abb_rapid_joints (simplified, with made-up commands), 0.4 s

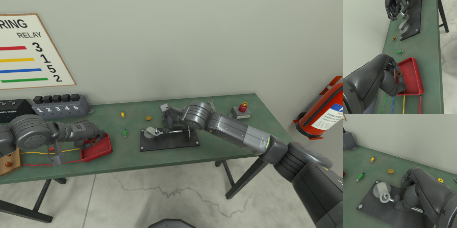R joints 57 24 -68 102 -142 62 -107, 487 52 909, -7 47 -88, 99 15 0, 25, tips 19 18 107, 16 73 108, 6 44 74, -10 40 66, -22 39 60. L joints 87 84 -104 122 68 -36 -3, 398 320 901, 15 14 -98, -71 71 0, 8, tips 18 -30 107, 18 -62 108, 6 -45 62, -10 -43 56, -22 -41 51. Torso joints 312. Head 2 45. Camera 86 4 1404, 69 2 -72, 3 -100 0
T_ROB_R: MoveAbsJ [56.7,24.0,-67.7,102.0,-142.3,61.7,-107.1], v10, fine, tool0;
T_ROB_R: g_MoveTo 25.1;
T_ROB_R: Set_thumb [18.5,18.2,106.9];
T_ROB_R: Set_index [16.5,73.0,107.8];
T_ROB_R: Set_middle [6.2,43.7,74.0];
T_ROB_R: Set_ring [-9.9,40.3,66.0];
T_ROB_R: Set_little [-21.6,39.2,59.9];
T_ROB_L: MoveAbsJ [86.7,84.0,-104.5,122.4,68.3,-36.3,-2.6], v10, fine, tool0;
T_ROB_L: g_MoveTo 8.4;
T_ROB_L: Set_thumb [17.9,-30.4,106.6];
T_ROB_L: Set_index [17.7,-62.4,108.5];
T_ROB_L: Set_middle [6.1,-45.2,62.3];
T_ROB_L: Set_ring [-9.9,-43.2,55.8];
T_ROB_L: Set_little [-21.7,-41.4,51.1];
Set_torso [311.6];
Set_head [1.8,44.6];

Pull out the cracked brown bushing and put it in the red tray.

T_ROB_R: MoveAbsJ [56.4,24.1,-67.9,101.9,-142.7,61.4,-107.0], v10, fine, tool0;
T_ROB_R: g_MoveTo 26.9;
T_ROB_R: Set_thumb [18.0,16.4,107.2];
T_ROB_R: Set_index [16.1,73.0,107.7];
T_ROB_R: Set_middle [6.0,43.7,73.3];
T_ROB_R: Set_ring [-10.0,40.3,66.1];
T_ROB_R: Set_little [-21.4,39.3,60.0];
T_ROB_L: MoveAbsJ [86.7,81.8,-110.0,119.7,65.1,-31.3,-2.0], v80, fine, tool0;
T_ROB_L: g_MoveTo 0.0;
T_ROB_L: Set_thumb [18.0,-39.4,101.6];
T_ROB_L: Set_index [19.6,-51.5,102.8];
T_ROB_L: Set_middle [6.1,-45.2,62.2];
T_ROB_L: Set_ring [-10.0,-43.5,55.5];
T_ROB_L: Set_little [-21.1,-40.5,51.9];
Set_torso [313.5];
Set_head [1.7,44.6];
